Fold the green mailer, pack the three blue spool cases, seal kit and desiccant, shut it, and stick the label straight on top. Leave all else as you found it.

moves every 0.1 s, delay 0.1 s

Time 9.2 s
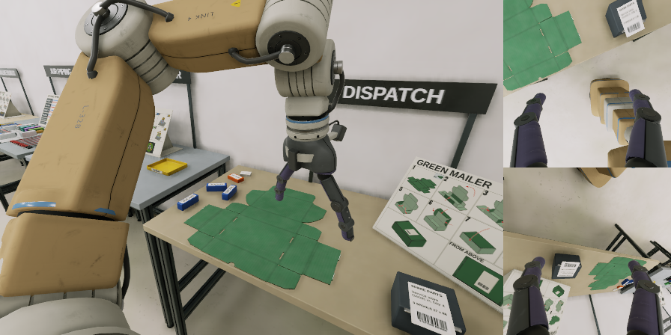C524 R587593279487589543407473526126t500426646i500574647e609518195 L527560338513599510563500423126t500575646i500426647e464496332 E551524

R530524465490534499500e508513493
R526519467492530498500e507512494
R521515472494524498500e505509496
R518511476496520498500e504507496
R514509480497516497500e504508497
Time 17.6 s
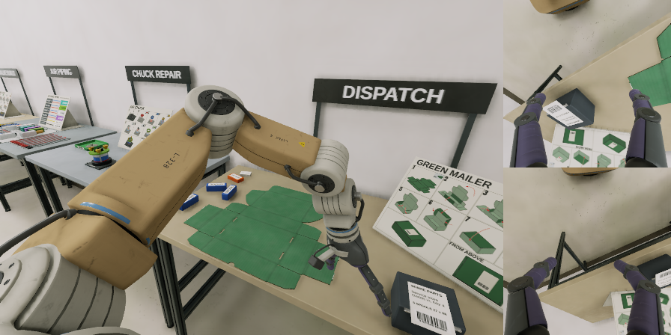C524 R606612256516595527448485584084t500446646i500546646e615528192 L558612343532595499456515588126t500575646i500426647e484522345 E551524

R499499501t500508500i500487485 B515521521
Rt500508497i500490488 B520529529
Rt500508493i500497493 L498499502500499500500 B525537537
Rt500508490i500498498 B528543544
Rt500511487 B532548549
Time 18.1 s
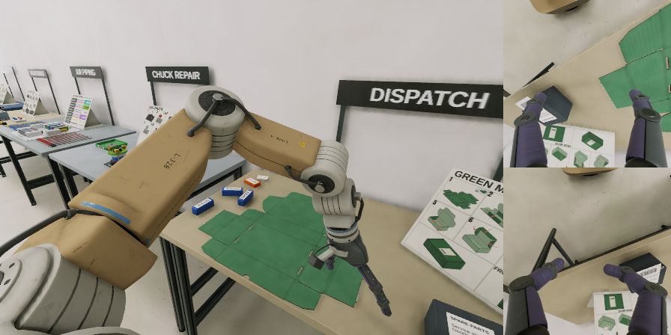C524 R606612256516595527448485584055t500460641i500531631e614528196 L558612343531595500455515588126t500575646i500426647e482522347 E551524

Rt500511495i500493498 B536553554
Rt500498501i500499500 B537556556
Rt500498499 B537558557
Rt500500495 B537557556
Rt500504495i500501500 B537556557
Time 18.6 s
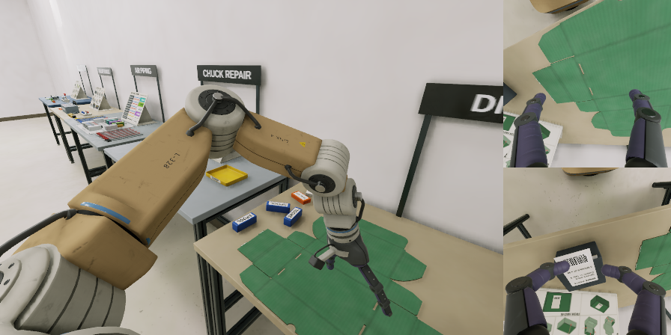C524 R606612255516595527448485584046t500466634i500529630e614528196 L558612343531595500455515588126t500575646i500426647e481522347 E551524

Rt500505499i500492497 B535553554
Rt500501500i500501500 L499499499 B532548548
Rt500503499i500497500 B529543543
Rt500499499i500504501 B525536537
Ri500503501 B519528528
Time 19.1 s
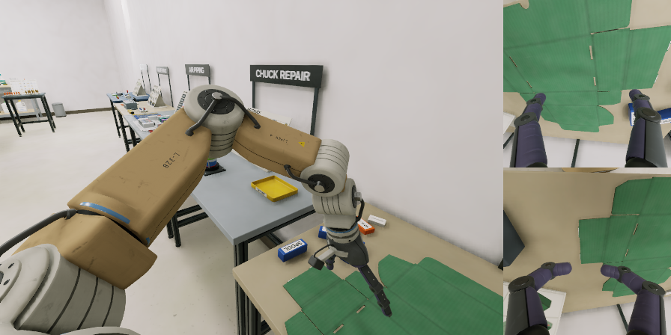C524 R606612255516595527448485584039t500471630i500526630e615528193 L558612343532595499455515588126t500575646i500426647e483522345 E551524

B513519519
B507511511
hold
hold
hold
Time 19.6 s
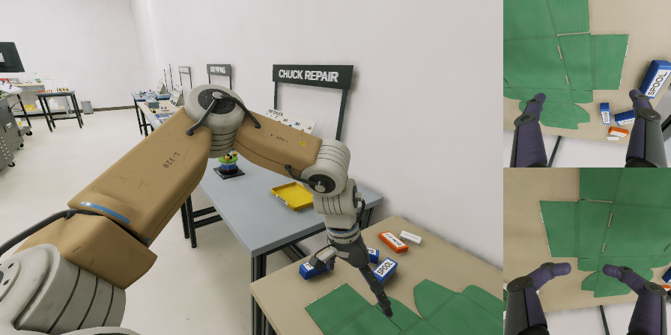C524 R607612255516595527448485584043t500470630i500529631e615528189 L558612342531595500455515588126t500575646i500426647e485522343 E551524

hold
hold
hold
hold
E498501
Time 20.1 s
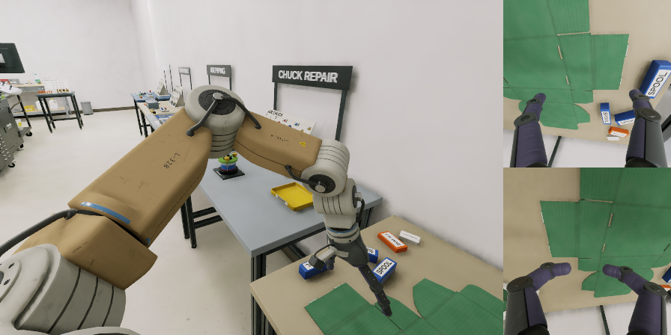C524 R606612256516595527448485584043t500470630i500529631e614528190 L558612343531595500455515588126t500575646i500426647e485522344 E551524

E484507
E456518
E422532
E390545
E367555
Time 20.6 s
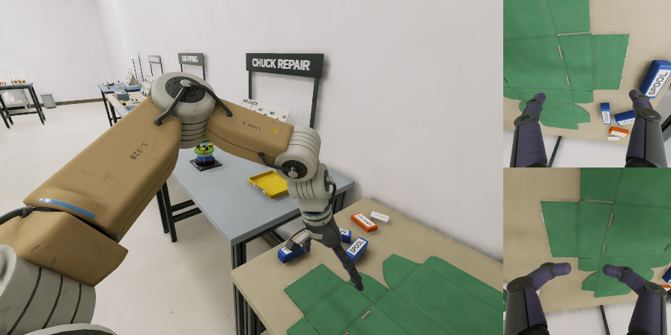C529 R599610276510595529432485572043t500470630i500529631e619526214 L534610352531595506439515578126t500575646i500426647e462520338 E539528

E356559
E360558
E376551
E404540
E441525
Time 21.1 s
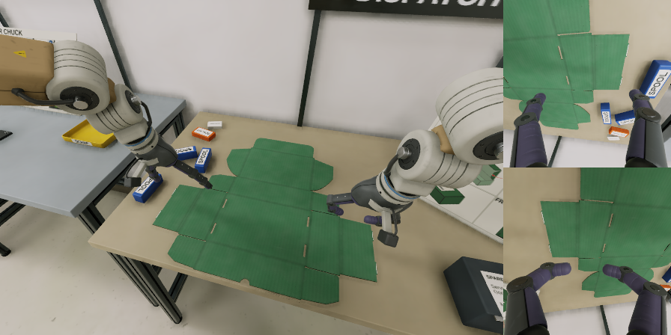C546 R543604330489595529402485510043t500470630i500529631e599520296 L444604345519595525403515519126t500575646i500426647e399514287 E498545

hold
hold
hold
hold
hold
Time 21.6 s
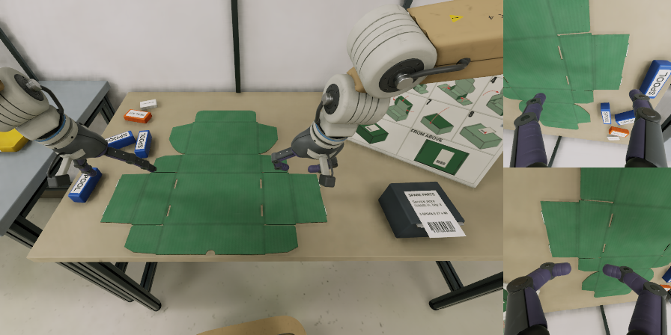C550 R528602336485595527401485496043t500470630i500529631e588519311 L428602336516595527401515504126t500575646i500426647e391512272 E490549

hold
R489508512502500501500t500507500i500495500 L503511515503500500500t500496500i500505500e505517511
R477518525504499503500t500514500i500488500 L505523531505500500500t500488500i500512500e512529520
R472523532505499503500i500488500 L506529538506500500500t500488500i500512500
R473522532505499503500t500508500i500488500 L507528538506500500500t500490500i500511500
R473521530506499503500t500505500i500495500 L507528537507500500500t500493500i500511500
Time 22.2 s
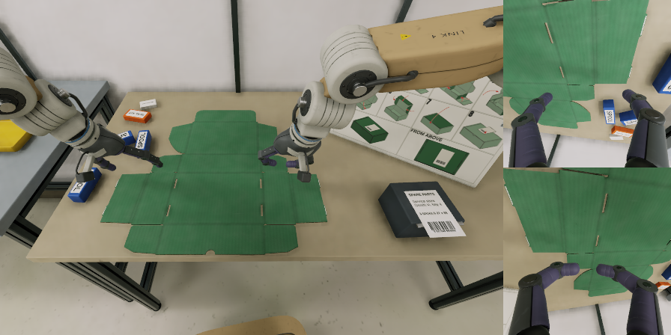C550 R517611348481593532402482494018t500483630i500517631e579526314 L430614350516593533401515505105t500561646i500439647e398524281 E490549

R473521530506499504500t500505500i500495500 L507527535507500500500t500495500i500511500
R473522529506499504500t500495500i500497499 L506526529506500500500t500495500i500511500
R474522528506499503500t500500498i500489495 L505525521505500501500t500494500i500511498
R479521523505499502500t500500499i500498499 L504524512504500501500t500493499i500511493
R484522516504499502500t500508497i500492496e479518498 L503522505t500492500i500512488
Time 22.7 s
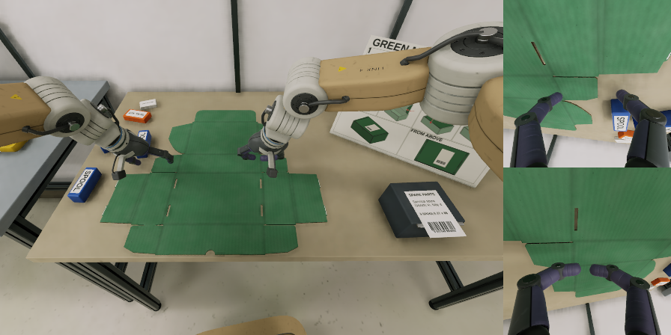C550 R503623363476589539403478490007t500485629i500508628e566538315 L433628365516590541401514507077t500551646i500458644e409539287 E490549

R489522509t500504501i500502502 L502515500t500492498i500512486
R493522505t500502500i500497500 Lt500490495i500504493
R497515502501500501500t500505498i500492496 Lt500489492i500503495
Rt500500501i500503502 Lt500484490i500502498
R500499499t500499502 Lt500483494i500502499
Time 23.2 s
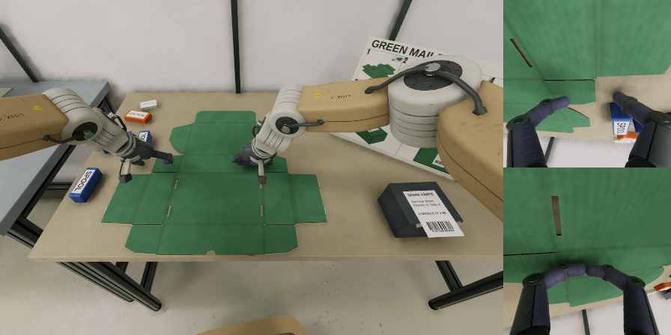C550 R500633367474588541403477489000t500491628i500505627e561545315 L432631366513590542401511506055t500540636i500469631e411541288 E490549

Lt500488501i500510496
Lt500489500i500519492
Rt500499501 L501501496500500498500t500488496i500523489
R501501499 Lt500492493i500512495
R501504499 Lt500509498i500485506
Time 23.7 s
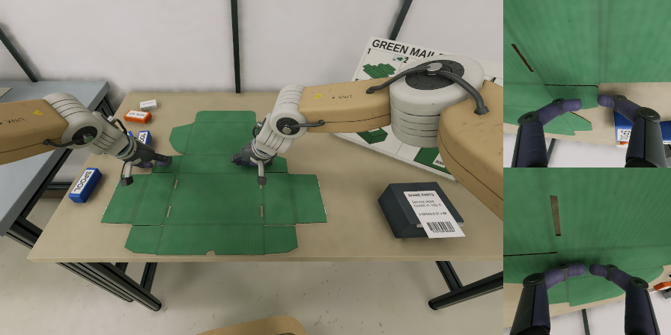C550 R500633367474587541403477489004t500489629i500510630e561545315 L433633365515590542401514507014t500521630i500490622e410542287 E490549

R501507498 Lt500512501i500480509
R501508498 L501498499t500510500
R500510498 Lt500502499
R500510498t500497503
Rt500496504 Lt500499501
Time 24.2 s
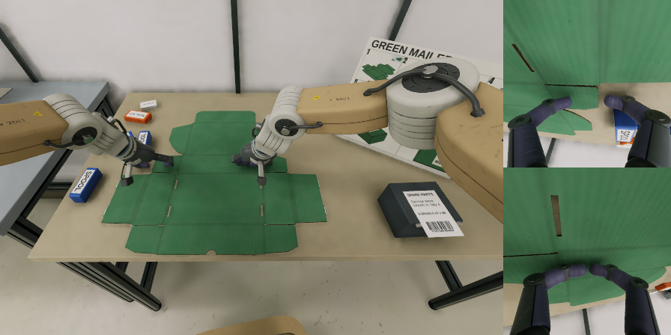C550 R500633368476587542403478489003t500491628i500510631e560546315 L433633366516590542401514507044t500531630i500471631e410543288 E490549

Lt500499500
Rt500495505
hold
R500510498t500494506
R500511498
R500512498t500493506 L501500499
Rt500493507 L501501500
Rt500492507 L501501500
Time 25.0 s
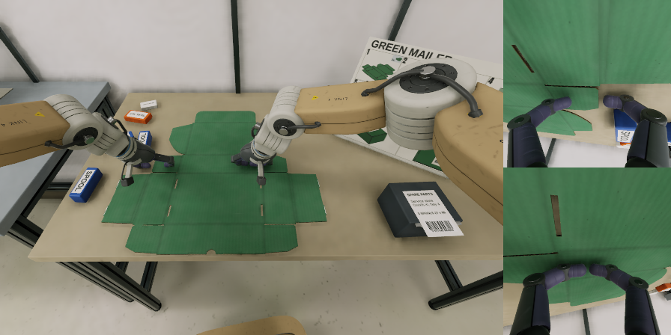C550 R500633368476588542403478489003t500491628i500510631e559546316 L433633366516590542401514507043t500530630i500470631e411544289 E490549

Rt500492508 L502501500
Rt500491508 L504500499
L506500499t500500501
Rt500490509 L506500499
R500512498 L506500499
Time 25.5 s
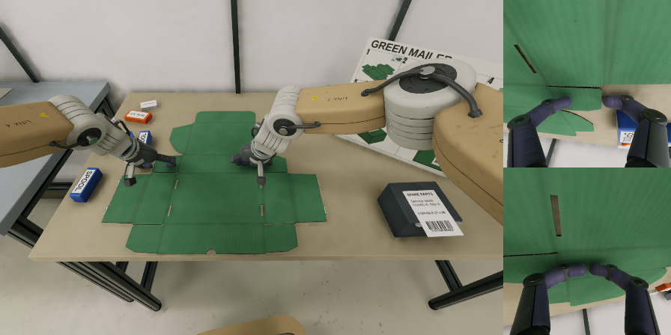C550 R500633368476588542403478489003t500491628i500510631e559546316 L434633366515589542401514507043t500530629i500470631e412544289 E490549

R500511498 L506500499
Rt500489509 Lt500500501
Rt500489509
Lt500499501
Rt500488510
Lt500498501
L504500500
Rt500488510 Lt500497501
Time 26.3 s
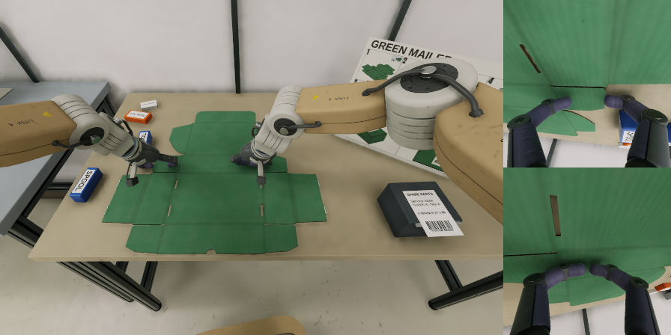C550 R500633368475587542403478489004t500490629i500510631e560546316 L435633366515590542401513506045t500532630i500470631e412544290 E490549

Rt500487510 L504501500500500499500
hold
Lt500496500
Rt500487510
hold
Rt500486510 Lt500495500
L504500499
R501512499 L504497499500502496500t500495499
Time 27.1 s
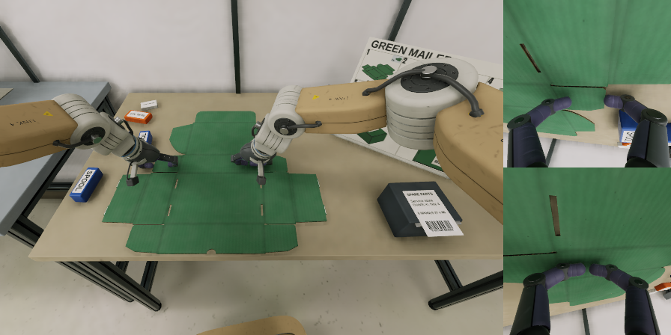C550 R500633368475587542403478489004t500490629i500510631e560546316 L435633367515590542401513506044t500532631i500470631e412543290 E490549

L505492499500503494500
R501511498t500486511 L505487499500504492500
Rt500486511 L506484499500505491500t500494498
L508482498500506490500
Rt500486510 L510480498501506489500
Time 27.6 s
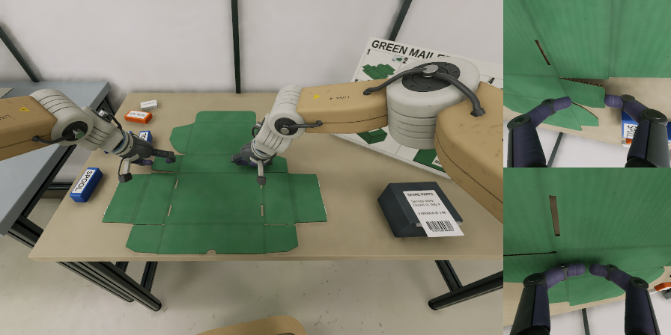C550 R500633368475587542403478489005t500489630i500510631e560545316 L436627366529587540404526512045t500533631i500470631e406541287 E490549

L512480498500506488500t500493497
L513481498500506487500t500492497
Rt500486510 L510488499500504491500
L504495499
Lt500499500
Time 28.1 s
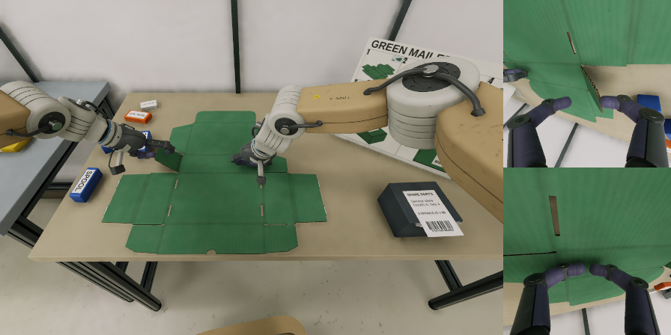C550 R499633368475587542403477489005t500489630i500510631e560545316 L440620365545581538411541519039t500526628i500470631e402541286 E490549

Lt500501501
L500500500500500501500
L497505501500497506500t500502501
L493511502500495512500t500502501
L492515502500494514500t500503501
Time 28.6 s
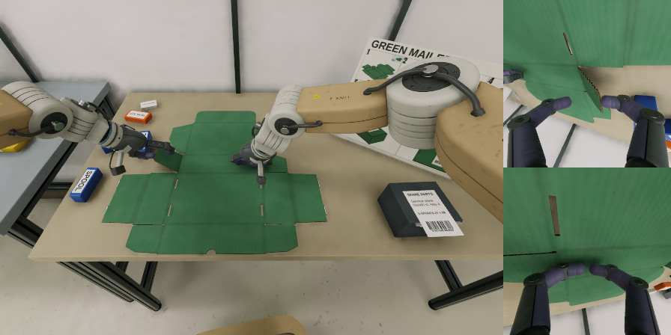C550 R500633368475587542403478489005t500489630i500510631e560545316 L438622366537584539407533516041t500528629i500470631e404540286 E490549

Rt500485510 L494517502500494513500t500502501
L496520502500494512500t500502501
Rt500485509 L498520501500495510500
L500513500500497506500
Rt500486509
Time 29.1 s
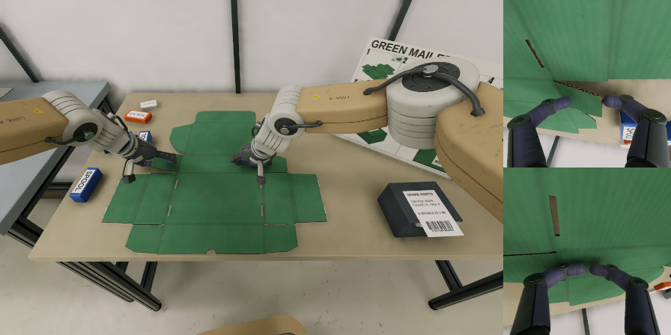C550 R499633367475587542403477489005t500489630i500510631e560545316 L435632367517589541402516507043t500531630i500470631e411544289 E490549

hold
R502512499
Rt500487508
hold
L500500500
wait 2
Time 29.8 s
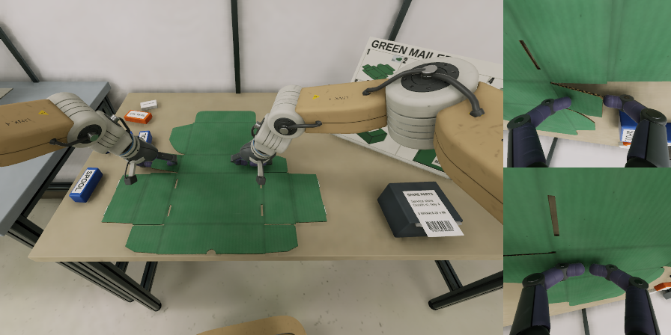C550 R499633368475587542403478489005t500488629i500510631e560545316 L435633367517589542401515507044t500531630i500470631e412544289 E490549

L501499500
Rt500488508
hold
L505498499
L513496499501501499500
L518493499501502496500
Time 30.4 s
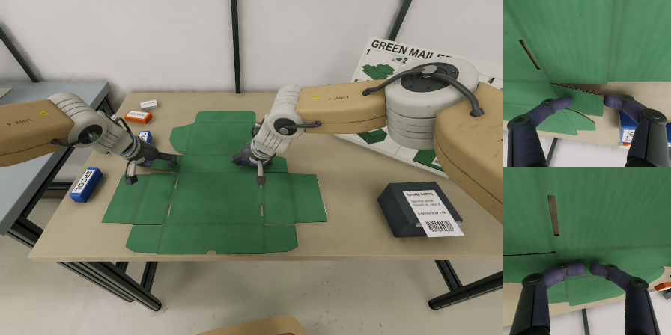C550 R499633368475587542403478489005t500488629i500510631e560545316 L437632367517589542401516507044t500531630i500470631e412544289 E490549

Rt500489508 L518488499502504493500
L517483499502504492500t500494500i500505500
L518479498502504492500
L523479499501503494500t500499500i500505500
L527482500t500499499i500502499
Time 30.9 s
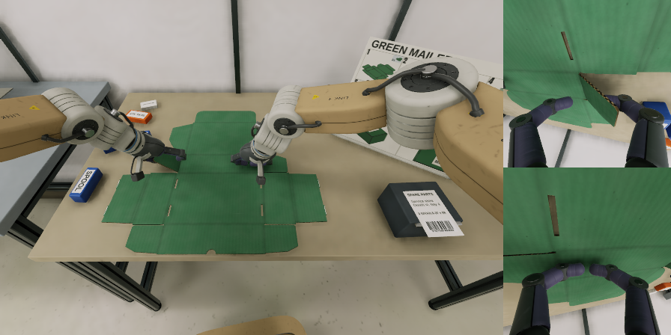C550 R499633368475587542403478489005t500488629i500510631e560545315 L446625367530585543405527514036t500527631i500474631e409541288 E490549

L531488500t500495497i500506497e517492505
L533495500t500491495i500511494
L531504499t500493497i500509496
Rt500490508 L529511499t500501502i500496503
L524518499
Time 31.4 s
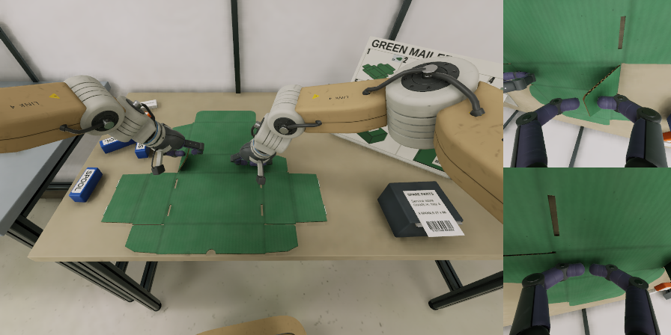C550 R499633368475587542403478489005t500489629i500510631e560545315 L462622367532585543405528514020t500521627i500484626e419541291 E490549

L521523500t500504504
L514519500t500503502
L507509499501500500500
L499498498
L492488498
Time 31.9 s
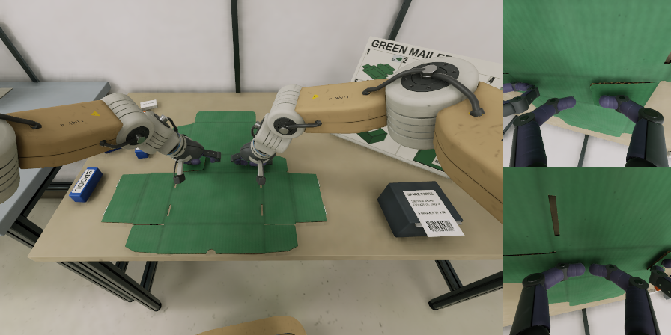C550 R499633368475587542403478489005t500489629i500510631e560545316 L469629367531585543405528515032t500525630i500476631e424546292 E490549

R501512498 L484480500
Rt500489509 L480478500
L478482499t500499500
L478487499t500499499
L480492499
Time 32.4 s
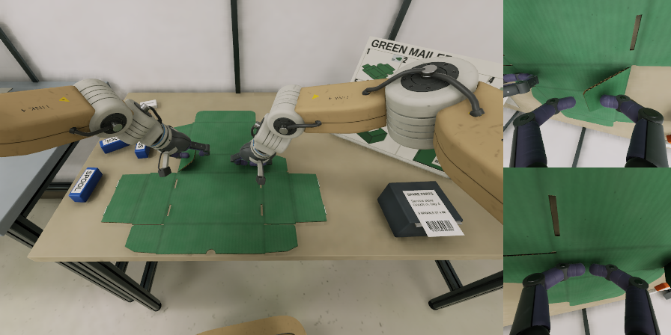C550 R499633368475587542403478489005t500489629i500510631e560545316 L460621367531584543405528515033t500526631i500476631e414539290 E490549

L482496497499500500500t500499499
L485498493496500501500e495493498
L491498486493500501500
L496497477489499502500
L500496469486498504500
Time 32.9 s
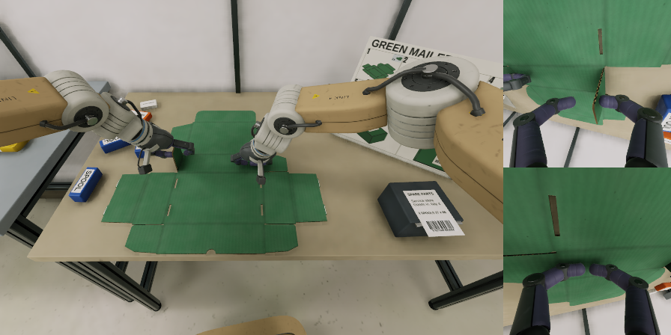C550 R499632368475587542403478489005t500489629i500510631e560545316 L452619362531588537405528512031t500525630i500476631e410535289 E490549

L503496473487499504500
L503497486
hold
L500499499499500500500
hold
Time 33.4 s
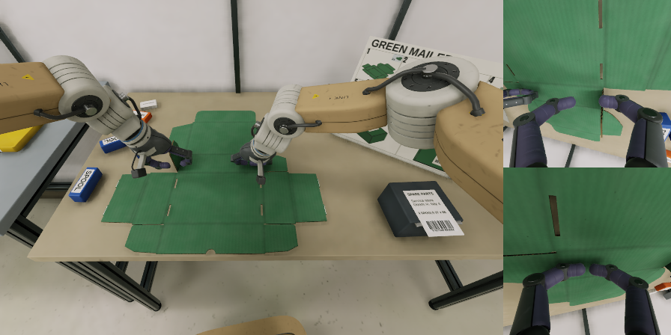C550 R499633368475587542403478489005t500489629i500510631e560545316 L453618354527593525404526507031t500525630i500476631e412532289 E490549

hold
R510500497499500501500t500475507i500513500 L516507491497500500500t500488500i500512500
R520490496499500500500t500465507i500519500 L530515483494500500500
R531486496499501499500t500463504 L533519482494500500500t500490500i500511500
R537487495499501498500t500475500 L526519485496500500500t500498500
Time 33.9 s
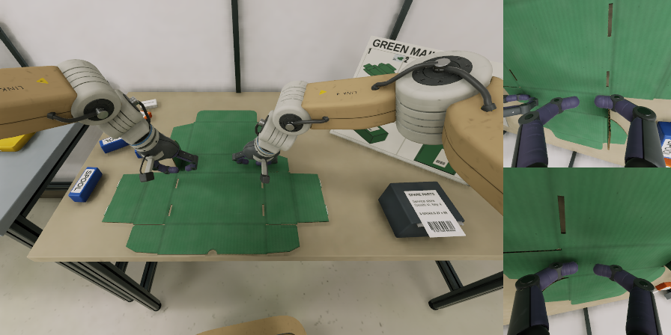C550 R505629366476588541403479490042t500465635i500523631e567541315 L460623349527594519404526506012t500514630i500486631e418535290 E490549

R539491496499502497500t500491498i500504500 L516521489498500500500t500501500
R537496496499502497500t500513497e525492499 L508520494t500499500
R531501497500501497500t500519497 L502513497t500501500i500502499
R523507498500501498500t500516498 L500504498t500498498i500505497
R513513498 Lt500498500i500500499
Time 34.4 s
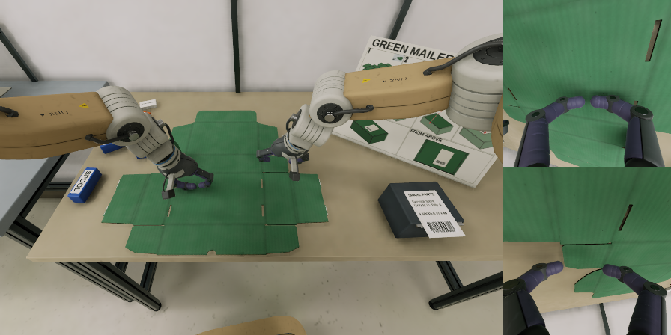C550 R523628365482589541402483492048t500464632i500529631e580539315 L466632345527595517404526505006t500513630i500490630e421540290 E490549

R505516498499500499500t500503499 Li500499501
R501510499500500499500
R500503498
Rt500499500 Li500499500
R499502498t500499500
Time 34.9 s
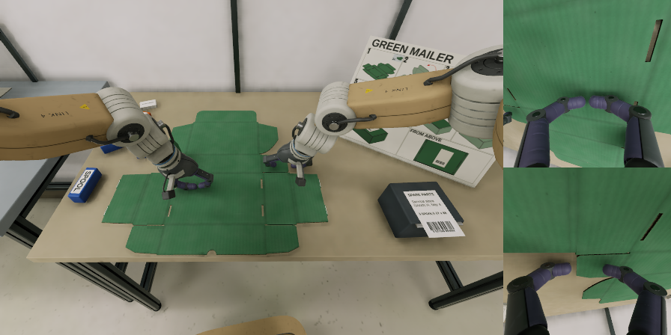C550 R525633365483589541401485493043t500470630i500530631e580541315 L466632345527595517404526505004t500511630i500490631e421541290 E490549

hold
Rt500500501
hold
Rt500500502
L499499498
Lt500501500
Rt500499502
Lt500501501
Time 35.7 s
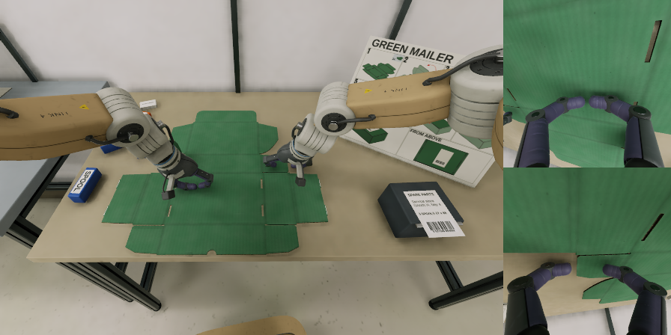C550 R525633365484590541401485493043t500470629i500530631e579541315 L466632345527595517404526505005t500511630i500489630e421541290 E490549

hold
Rt500499502 L499501499
L499504499
Rt500499502 L500506499
Rt500499502 L500508498
L500509498
Rt500499502 L501509498t500503503
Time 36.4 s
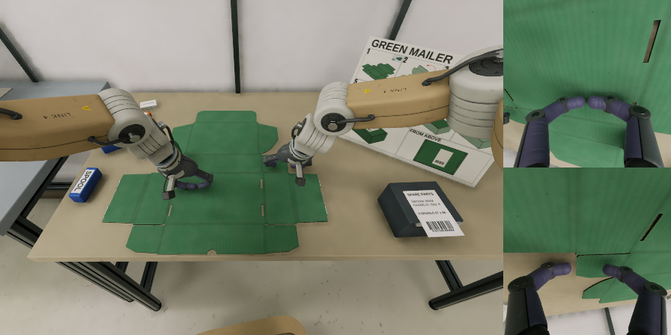C550 R525633366484589541401485493043t500470630i500530631e579541316 L465633346525595518403525504002t500508628i500489630e421541291 E490549

L501509498t500505504
hold
Lt500506504
Lt500506505
L501509498t500507505
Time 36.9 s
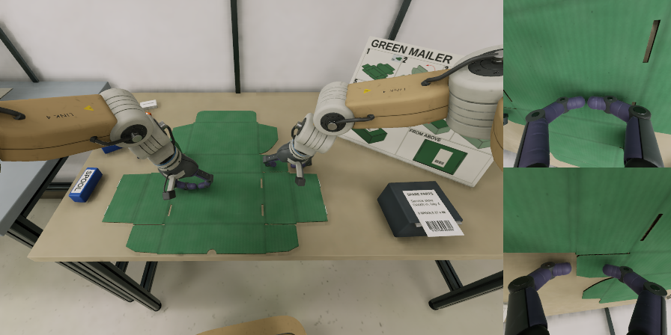C550 R525633366484590541401485493043t500470630i500530631e579542316 L465633346525595518403524504003t500509628i500489630e422541292 E490549

R499502498 L501510498
R499501498t500498501 Lt500507506
R499500499 Lt500507506
Lt500508506
R498500499500501500500
R496500499 Lt500509507
R495500499
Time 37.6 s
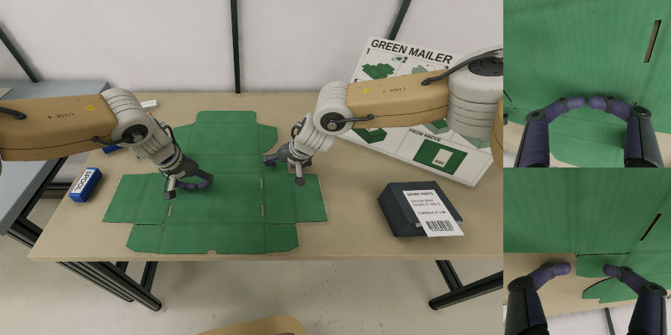C550 R525633366484590541401485494044t500469631i500530631e578542316 L465633346524595518403524504003t500510628i500489630e422541292 E490549

R494500499
R493500499 Lt500509507
R493500499t500501500 Lt500510507
R495500499 Lt500510508
hold
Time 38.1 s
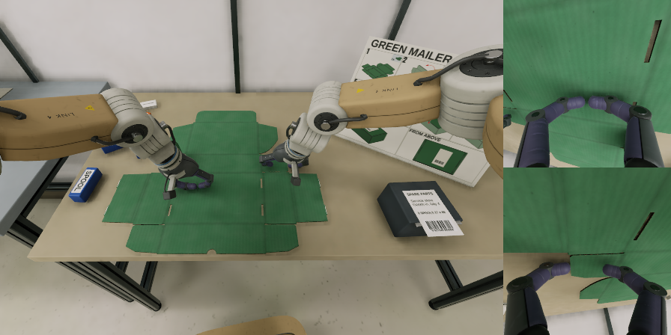C550 R522633366484590541401485494045t500468631i500530631e576542316 L465633346524595518403524504004t500510629i500489630e422541292 E490549

hold
R497499499t500502500 Lt500511508
hold
R496500499
Rt500503499
Lt500511508
Rt500504499
hold
R496499499t500505500 L500510498
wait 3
Rt500506499
hold
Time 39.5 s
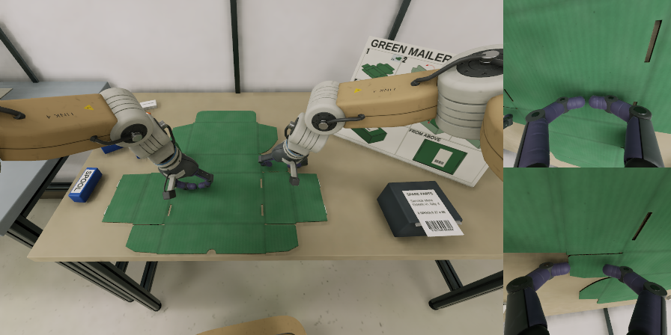C550 R522633366485590541401486494044t500468631i500530631e575542316 L465633346525595517403525504004t500511629i500489630e422541292 E490549

hold
Rt500506499
hold
Rt500507499
hold
R495497499500498502500
R495493499500497505500
R495488499501496507500t500507499
R494485499501496508500
R493483499500495509500
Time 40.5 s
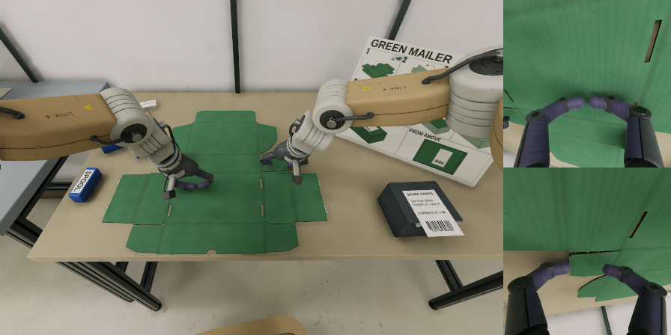C550 R522630366478588541403480490044t500469632i500530631e581541316 L465633346525595517403524504005t500511629i500489630e422541291 E490549

R491481499500495511500 Lt500510507
R489480498500495512500t500508498
R487479498500494513500
R487483497500494511500
R490491497t500507498
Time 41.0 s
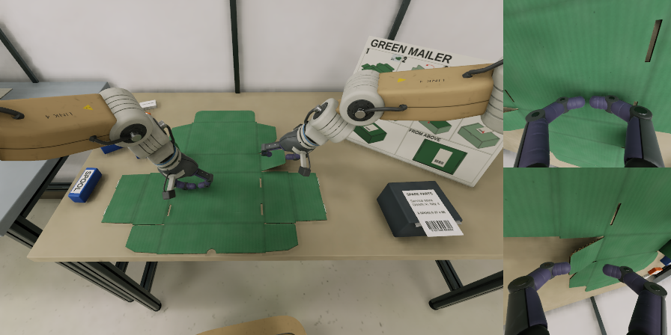C550 R519620366458582539409462482043t500470631i500530631e592539313 L465633346525595518403524504005t500511629i500489630e421541291 E490549

hold
Rt500504500 Lt500509507
R495501498t500502501
R500503501500502498500t500497501
R507508501500504492500t500495501 Lt500509507
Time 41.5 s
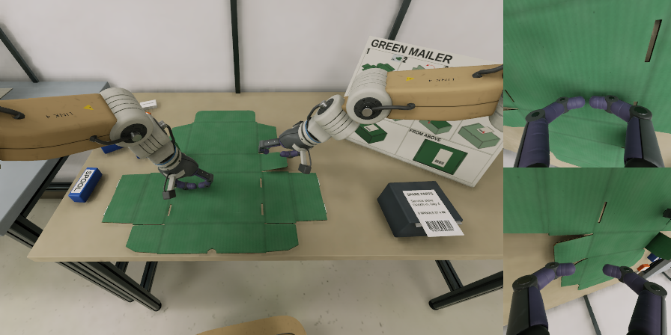C550 R518620365456581538410460481037t500475630i500530631e592540313 L465633346525595518403525504005t500511629i500489630e422541291 E490549

R509513502500506487500t500495500
R508516502500507486500t500497500
R505518501500506487500
R503520501500505489500
R501516501501504492500e476505503
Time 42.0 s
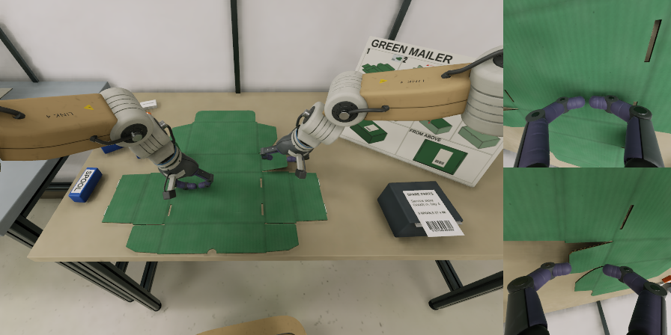C550 R522628367478589541403480490043t500470630i500530631e580541316 L466633346525595518403524504005t500511629i500489630e422541291 E490549

R500508499
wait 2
Lt500508507
hold
R499499500
R499500500
